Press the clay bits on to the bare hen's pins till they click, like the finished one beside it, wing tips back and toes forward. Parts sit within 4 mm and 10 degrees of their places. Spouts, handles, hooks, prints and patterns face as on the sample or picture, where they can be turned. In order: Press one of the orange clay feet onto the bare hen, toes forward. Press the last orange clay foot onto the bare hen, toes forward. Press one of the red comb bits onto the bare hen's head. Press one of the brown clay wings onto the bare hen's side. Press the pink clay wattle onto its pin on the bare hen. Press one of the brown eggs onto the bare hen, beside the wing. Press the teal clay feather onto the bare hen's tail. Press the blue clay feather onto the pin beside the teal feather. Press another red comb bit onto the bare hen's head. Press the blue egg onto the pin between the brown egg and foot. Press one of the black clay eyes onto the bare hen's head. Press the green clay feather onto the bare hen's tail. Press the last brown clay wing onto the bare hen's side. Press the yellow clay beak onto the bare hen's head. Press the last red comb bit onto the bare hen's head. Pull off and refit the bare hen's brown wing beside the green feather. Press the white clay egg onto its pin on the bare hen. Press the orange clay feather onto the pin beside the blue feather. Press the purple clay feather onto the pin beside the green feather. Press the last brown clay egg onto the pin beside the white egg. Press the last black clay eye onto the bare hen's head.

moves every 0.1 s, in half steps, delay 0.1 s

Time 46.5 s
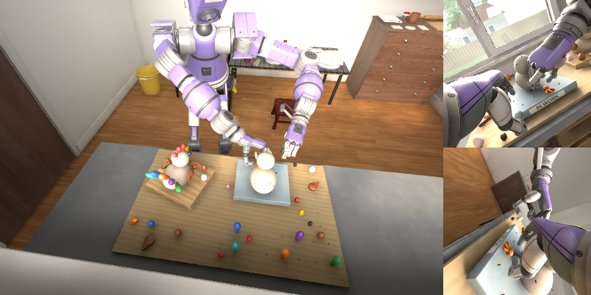C547 R539671387520585451598484512016t517524607i517566608m507544569r490541561e456599448 L563668395471590467523540589026t517482606i516425608m506457574r490460566e602624503

Rm500500502
Rm500500502
Rr500500501
Rt501504500i501495501
hold
Rt500504500i500495500
Ri500494500
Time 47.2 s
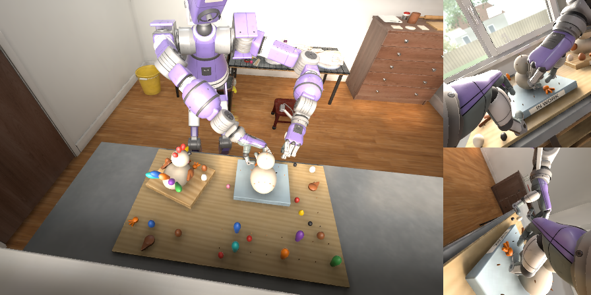C547 R539671387520585451598484512007t518531607i518562608m507544574r490540566e456599448 L563668395471590467523540589026t517482606i516425608m506457574r490460566e602624503

Rt500502500i501494500
Rt500502500i501495500
Rt500503500i501494500
Rt500503500
Rt500503499i500496499
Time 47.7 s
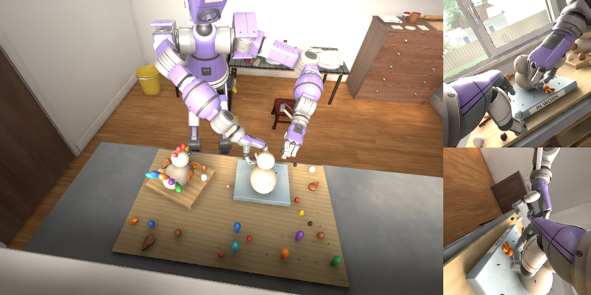C547 R539671387520585451598484512000t517534607i519555608m507544574r490540566e456599448 L563668395471590467523540589026t517482606i516425608m506457574r490460566e602624503

Rt500504499
Rt500504500
Rt500504500
Rt500504500
Rt500501499i500498499
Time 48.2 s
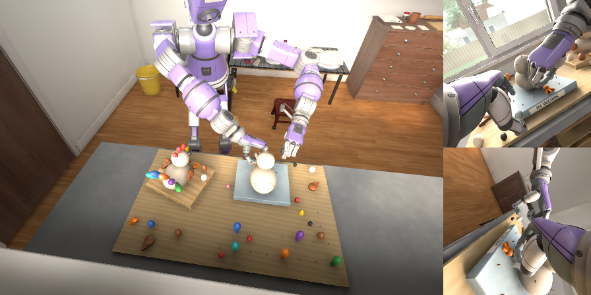C547 R539671387520585451598484512000t517539607i519551608m507544574r490540566e456599448 L563668395471590467523540589026t517482606i516425608m506457574r490460566e602624503

Rt501502498i501497498m500500498r500500498
Rm500500497r500500497
Rm500500497r500500497
R500502500t500502499m500500497r500500497
R500504500m500500497r500501498
R500506500r500501498
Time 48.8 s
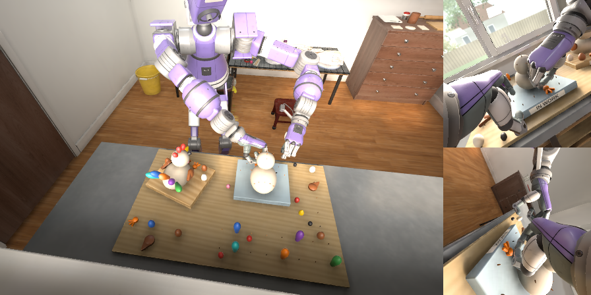C547 R539672387520585451598484512000t518540606i520551607m507544570r490541562e456599447 L563668395471590467523540589026t517482606i516425608m506457574r490460566e602624503

R500510500
R500516500
R500520500
R500522500t500504498i500496498
R502526499t501510495i501490495m500500499
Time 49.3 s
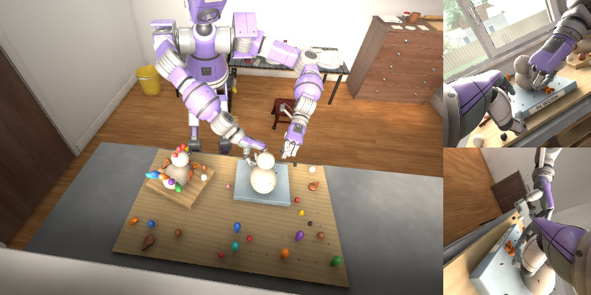C547 R539673387520584450598483512000t517540605i520551606m507544569r490541561e456601447 L562668395471590467523540589026t517482606i516425608m506457574r490460566e602624503

R502530499t503514492i503486492m500500497r500501498
R500530500r500501497
Rm500500497
R500530500m500501497r500501498
Rr500501498
hold
